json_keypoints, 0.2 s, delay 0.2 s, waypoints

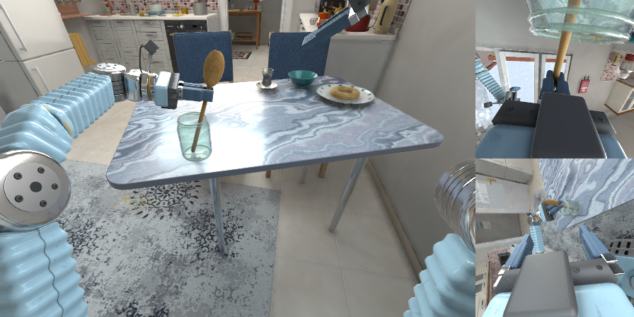R 462 -101 366, 49 65 -58, 1 -67 -74, 94. L 593 61 189, 13 -97 -19, 99 12 8, 10. Camera 60 -16 391, 79 1 -61, 0 -100 -1
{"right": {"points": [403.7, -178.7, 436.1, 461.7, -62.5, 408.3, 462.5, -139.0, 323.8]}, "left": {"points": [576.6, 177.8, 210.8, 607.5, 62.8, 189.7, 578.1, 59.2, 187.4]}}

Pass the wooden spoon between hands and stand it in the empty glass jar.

{"right": {"points": [403.7, -179.1, 436.0, 461.7, -62.9, 407.9, 462.2, -139.5, 323.5]}, "left": {"points": [575.9, 177.6, 210.7, 618.9, 64.0, 191.5, 566.1, 57.3, 187.3]}}
